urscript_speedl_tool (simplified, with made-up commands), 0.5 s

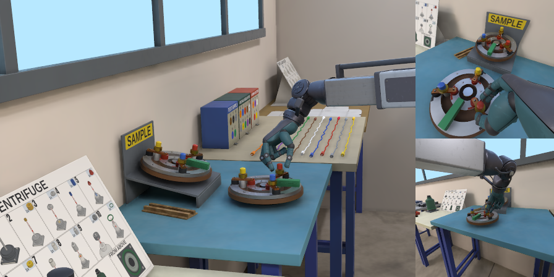R 189 436 1638, 9 87 -48, -95 22 22, 30, tips 15 27 122, 24 70 123, 7 73 122, -8 30 74, -18 31 65. Base. Camera 1369, -1 21 98, 100 4 0

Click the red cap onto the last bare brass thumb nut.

speedl(in_tool([0.006, -0.002, -0.008, -0.08, -0.15, 0.00]), a=5)
rq_move(186)
set_thumb([0.000, 0.000, 0.000])
set_index([0.000, -0.006, 0.000])
set_middle([-0.001, -0.022, 0.001])
set_ring([0.000, 0.003, 0.007])
set_little([-0.001, 0.002, 0.011])
set_base([0.000, 0.000, 0.000])
